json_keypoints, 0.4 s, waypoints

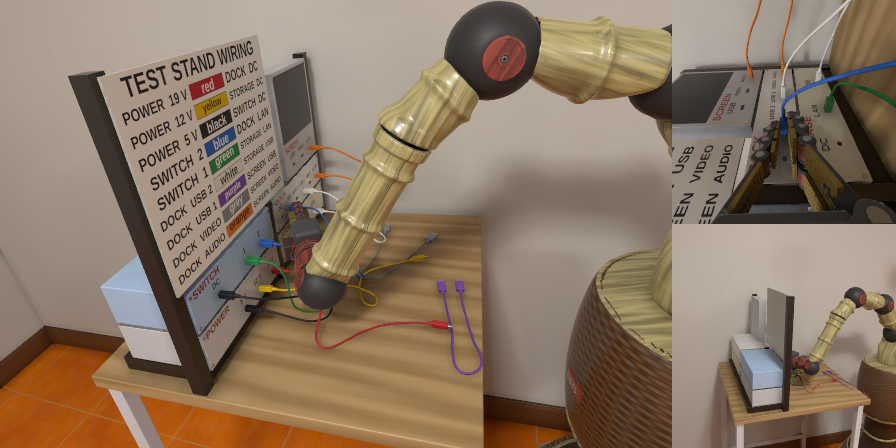R 725 -237 134, 31 -95 0, -1 -1 -100, 11. Base. Camera 515 573 549, 14 -87 -48, -99 -10 -10
{"arm": {"points": [688.0, -123.2, 133.1, 725.5, -237.1, 148.9, 725.3, -237.2, 118.2]}, "base": [0.0, 0.0, 0.000]}

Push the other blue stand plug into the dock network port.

{"arm": {"points": [689.8, -124.1, 131.6, 728.2, -237.7, 142.0, 728.3, -237.8, 121.9]}, "base": [0.7, -0.1, 0.000]}
